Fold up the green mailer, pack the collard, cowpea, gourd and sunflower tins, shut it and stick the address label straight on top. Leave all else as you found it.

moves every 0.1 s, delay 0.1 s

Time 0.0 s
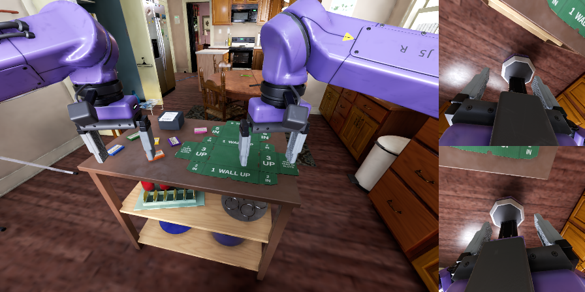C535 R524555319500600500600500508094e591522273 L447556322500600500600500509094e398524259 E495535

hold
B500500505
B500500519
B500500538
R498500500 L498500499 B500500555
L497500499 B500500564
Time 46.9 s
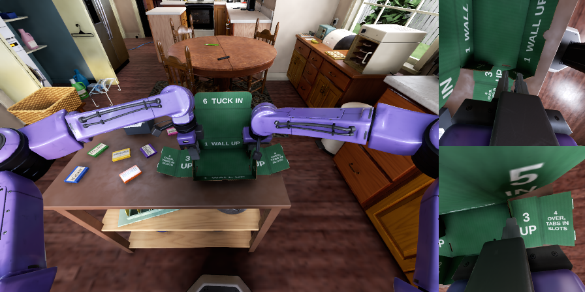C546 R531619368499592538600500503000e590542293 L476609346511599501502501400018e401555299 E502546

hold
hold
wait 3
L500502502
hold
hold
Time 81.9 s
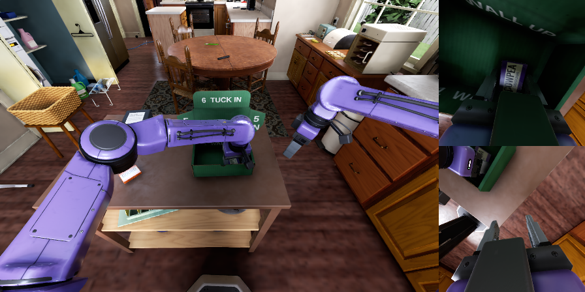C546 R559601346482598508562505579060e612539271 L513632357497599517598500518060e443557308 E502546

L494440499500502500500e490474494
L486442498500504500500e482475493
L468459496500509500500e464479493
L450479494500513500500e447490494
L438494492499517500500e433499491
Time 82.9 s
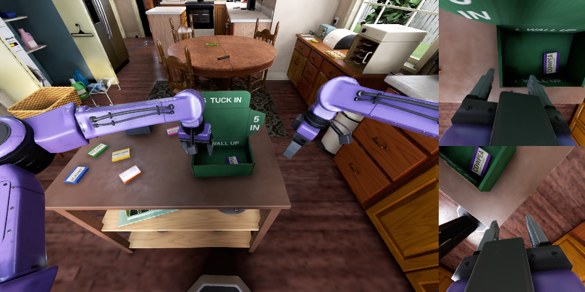C546 R559602347482598508562505579060e612539271 L477610352503598518599500483074e407550300 E502546

L434501491499518500500e448517467
L434501491499518501500e453519465
L434501491499518501500e458518463
L435502491499517501500e462518461
L435501491499517500500e467518461
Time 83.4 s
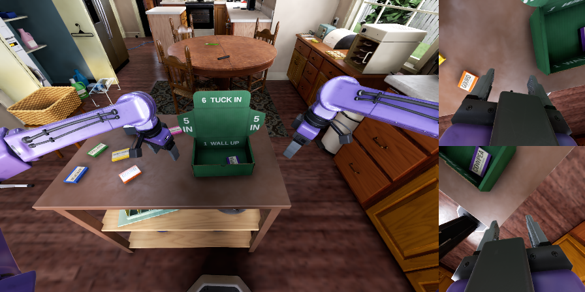C546 R559601347482598508562505579060e613539271 L448610349508598516590500456074e384557285 E502546

L434502490500518501500
L434502490500518501500
L437505491500517501500
L451516493499513500500
L467527496499509500500
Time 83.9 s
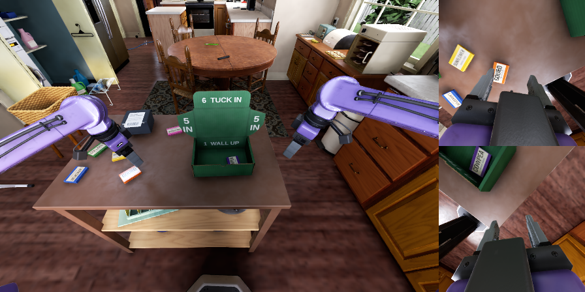C546 R560601347482598508562505579060e613539271 L417612344512598513574500432074e370566264 E502546

L483526498
L492515499500502501500
L498505499
hold
hold
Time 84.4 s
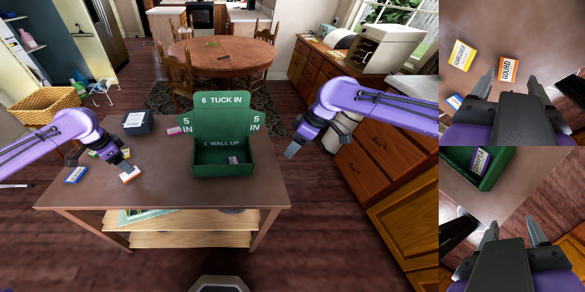C546 R559601347482598508562505579060e612539271 L413618344512598512571500429074e368568262 E502546

hold
L496516501
L492531501
L492540501
L495535501
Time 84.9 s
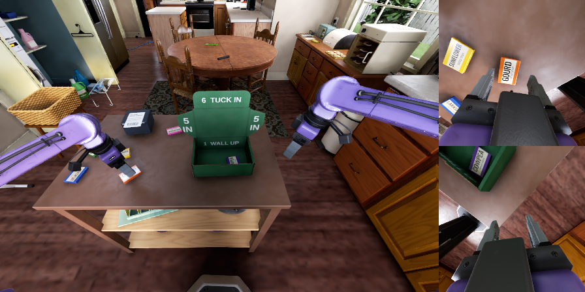C546 R559601347482598508562505579060e612539271 L411625344512599512571500429074e368569262 E502546

L498526500
L500516500
L501508500
hold
hold
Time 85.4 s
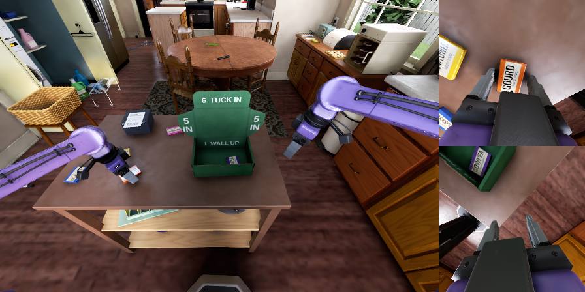C546 R559601347482598508562505579060e612539271 L410635344512599512571500429074e368571262 E502546

L500499499500501500493
hold
hold
L500500500500500500493
hold
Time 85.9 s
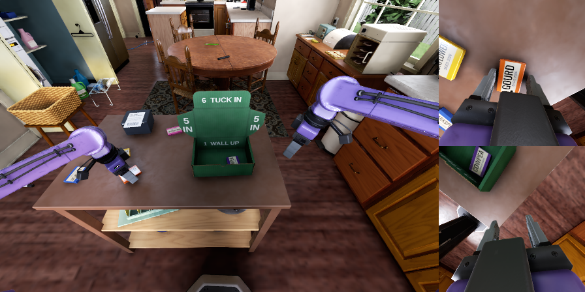C546 R559601347482598508562505579060e613539271 L410635344512599512570500429060e368571262 E502546

L500500500500500500493
L500500500
L500500500500500500493
hold
hold
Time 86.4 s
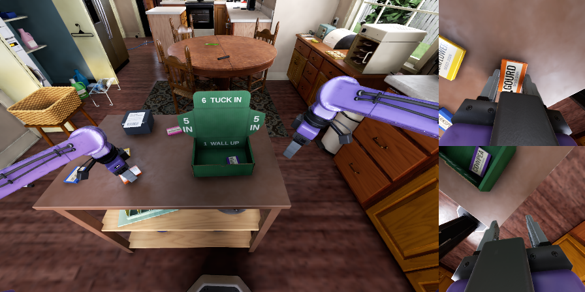C546 R559601347482598508562505579060e612539271 L410635344512599512570500429050e368571262 E502546

hold
L500500500500500500493
L500500500500500500504
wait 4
L500478500
L501455500
L502438501e500492500
L507440500500499500500
L522454503500495500500
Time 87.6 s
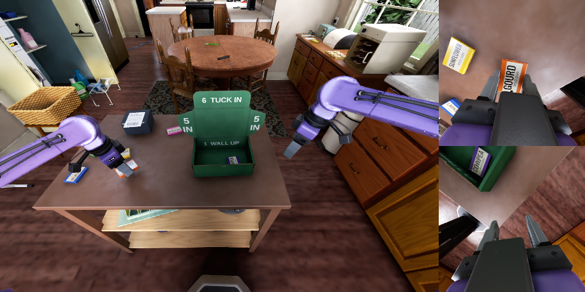C546 R560601347482598508562505579060e613539271 L411622344512598512570500429050e368569261 E502546

L540471505500492500500
L555486507499490500500
L561495508500489500500
L562499508500488500500
L562500508500488499500e526488537
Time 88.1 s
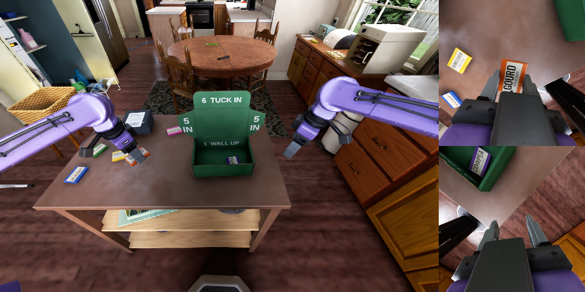C546 R559602346482598508562505579060e612539271 L431609347510599514579500439050e375561275 E502546

L562500508500488499500
L562500508500488499500
L562499508501488500500
L562499507501488500500e540487533
L562499507501488500500
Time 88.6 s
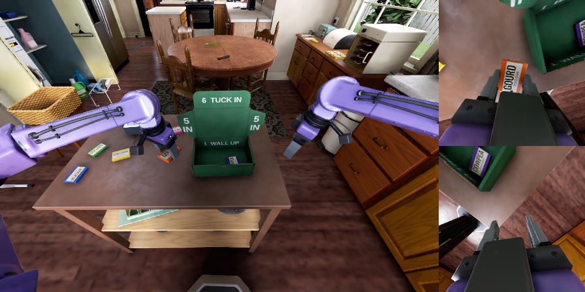C546 R559601346482598508562505579060e613539271 L456609350508599515589500454050e388556288 E502546

L561500508500489499500
L561500509500489499500e551489526
L562500508501488499500e554492523
L562500507501488500500e557494520
L562500508501488500500e559496516
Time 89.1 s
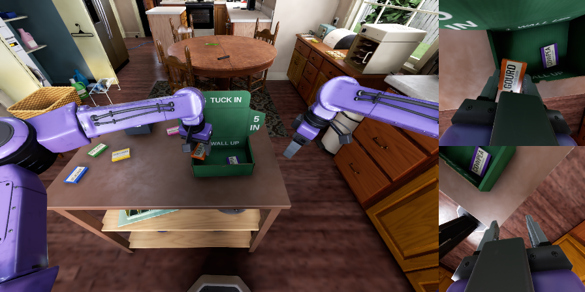C546 R559601346482598508562505579060e612539271 L484609353505599516596500471050e410550301 E502546

L561502508500489499500
L558506508501489499500
L544516506501492499500
L527527504501495499500e528513505
L511535502e511519506
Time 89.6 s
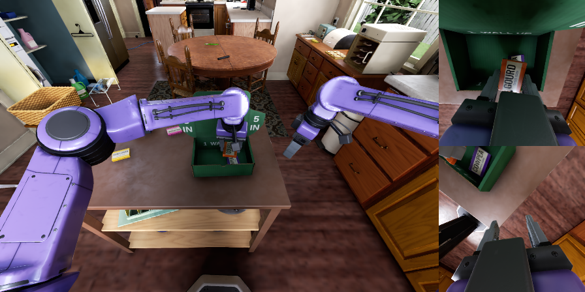C546 R559602347482598508562505579060e612539271 L512613356501599517599501489050e438551307 E502546

L503537501e503520506
L500535501e501518505
L500531500500500500500e501516504
L499523500
L499515500500500500510
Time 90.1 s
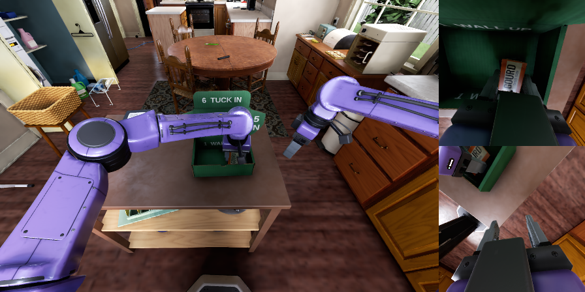C546 R559601347482598508562505579060e612539271 L514628357502599517600500490050e440559309 E502546

hold
hold
hold
L500496500
L500477500
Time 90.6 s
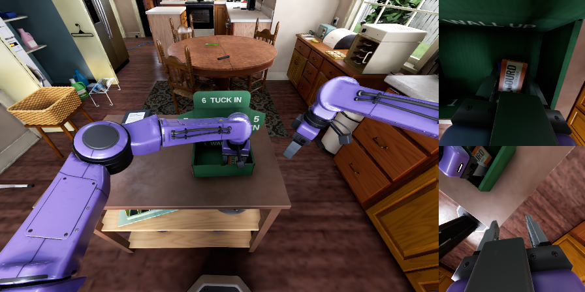C546 R559602346482598508562505579060e612539271 L514631357502599517600500490060e440559309 E502546

L498455500500500500514e497479495
L489444501501500500500e488473493
L477449503501501500500e477477493
L459467506502502500500e462484493
L445485508502503500500e451494493
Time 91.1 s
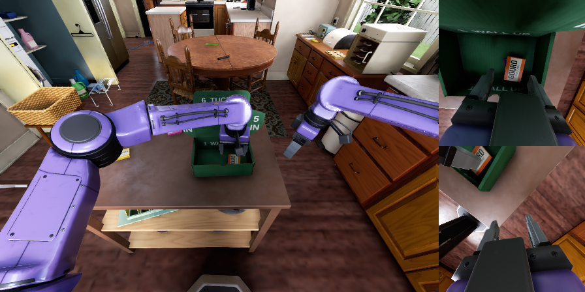C546 R559601347482598508562505579060e612539271 L510614357502598518599500490074e436551307 E502546

L437497509502504500500e445501491
L435500509502504499500e444505488
L435500509502504499500e446507485
L435501508502503500500e449509482
L435501509502503500500e453510480
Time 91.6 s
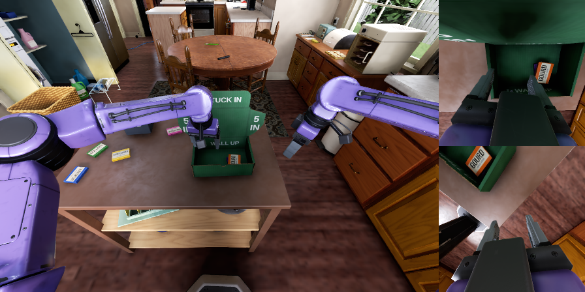C546 R559601347482598508562505579060e613539271 L480610362505597522599499483074e407552300 E502546

L435501509502503500500e456511478
L435500509502504500500e459511476
L436500508502504500500e463512475
L436499509502504500500e467512475
L436500509502503500500e470513475
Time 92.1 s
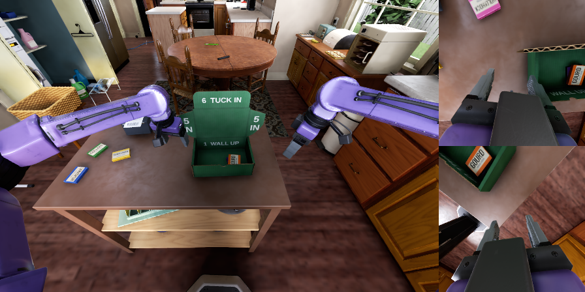C546 R559602346482598508562505579060e613539271 L454610365507597525598499478074e391556292 E502546

L436500509503503500500e473512475
L435500509503503500500e476513476
L435500509503504500500
L436499509502504500500
L436500508502503499500
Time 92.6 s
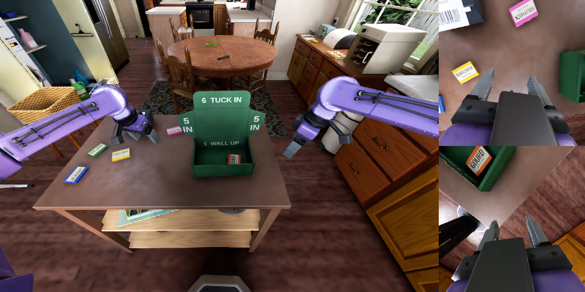C546 R559602347482598508562505579060e613539271 L421610370509595529596499472074e378563279 E502546

L436500509502503499500
L436500509503503500500
L436500509503504500500e494508491
L436499508503503500500e496508495
L436499508503503500500
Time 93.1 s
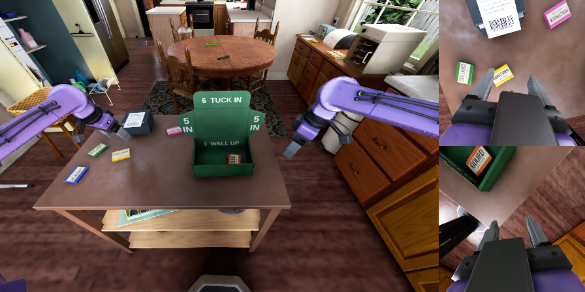C546 R559602347482598508562505579060e613539271 L392610374512594532594499466074e374566274 E502546

L436500509503503500500
L439503509502504500500
L452513507502503500500
L467523505
L483523503
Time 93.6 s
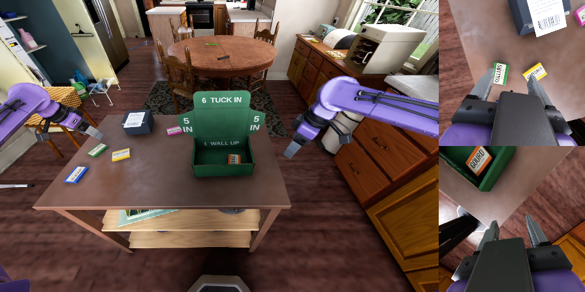C546 R559601347482598508562505579060e613539271 L367611377515593534592499462074e376567277 E502546

L492514501
hold
hold
L500500500
hold
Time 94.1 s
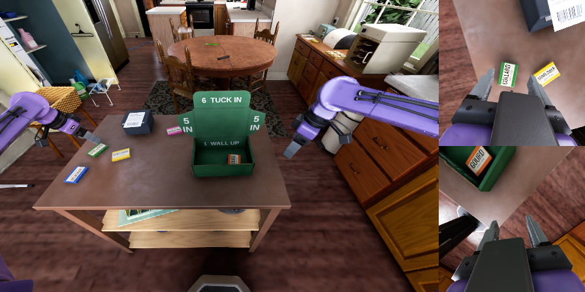C546 R559601347482598508562505579060e612539271 L363617378514593534592500462074e376568278 E502546

hold
L498516500500501500500
L496532500
L496541500500501500500
L498536500
L500526500e499511501
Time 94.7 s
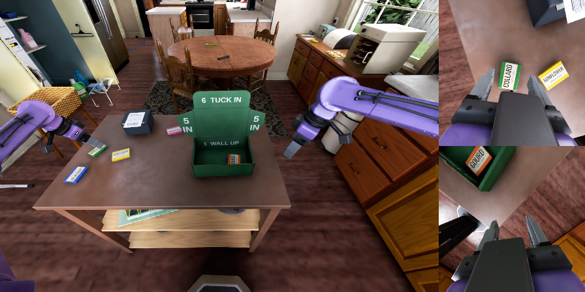C546 R559601346482598508562505579060e613539271 L361628378515593534592500460074e377572279 E502546

L500516499e501508500
L500508499e501507500
Le499501500
L500500500
L500499500500500500493
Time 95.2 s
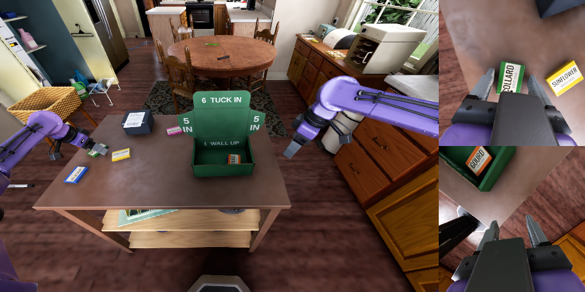C546 R559601347482598508562505579060e613539271 L361634378515593534592500460074e377574279 E502546

hold
L500499500500500500493
L500500500
L500500500500500500493
hold
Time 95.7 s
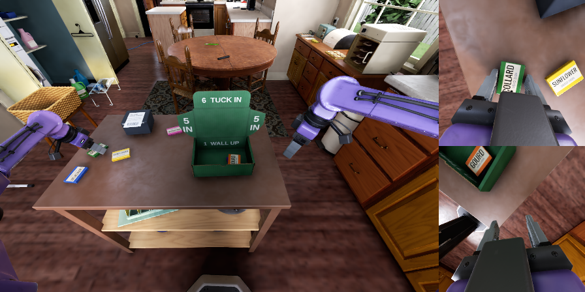C546 R559601347482598508562505579060e613539271 L361634378515593534592500460053e377574279 E502546

L500500500500500500493
hold
hold
hold
L500477500500500500493
L501454500500500500504
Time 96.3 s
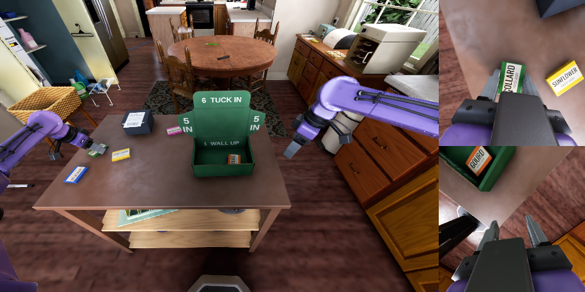C546 R559601347482598508562505579060e612539271 L361634378515593534592500460050e377574279 E502546

L504436500
L510438498500500500500
L527455495500499500500e494488489
L545474492500497500500e489495482
Re501502501 L558490490500496500500e489500481
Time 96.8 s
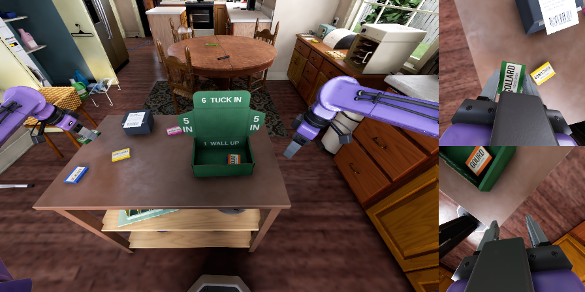C546 R559601347482598508562505579060e612539271 L367610377514593535592500461050e375566275 E502546

L563496490500496499500
L565500490500496499500
L565501490500496499500
L565501489500496500500
L564501489499496500500
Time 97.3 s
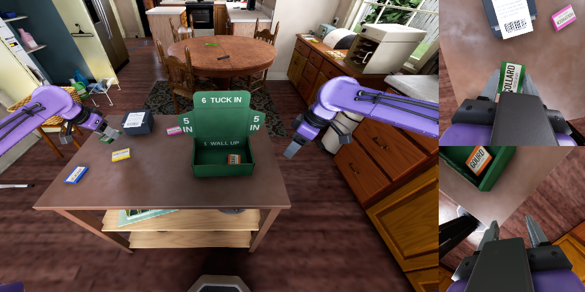C546 R559601346482598508562505579060e613540271 L393608373512593536595501467050e372566271 E502546

L565500489499496499500e506496510
L565500490499496499500e508496513
L565500490500496499500e511495517
L564500490500495500500
L563500489500495500500
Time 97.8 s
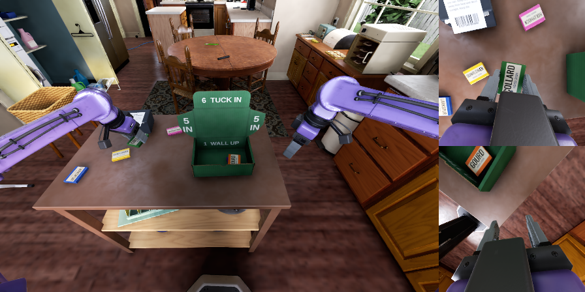C546 R559601346482598508562505579060e613540271 L425609368509593536597500475050e377562277 E502546

L564499489500496500500
L564499489500496500500e524488526
L564500489500496499500e528487527
L564500490500496499500e531487527
L564500490500496499500e535486527
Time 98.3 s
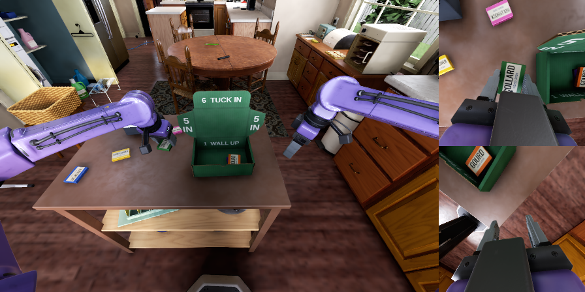C546 R559601347482598508562505579060e613540271 L454609363507593537598500482050e388556289 E502546

L564499489500496500500e540486527
L563500489500496500500e543487525
L561505490500496500500e545490523
L555511491500496499500e542495520
L538522494e530503515
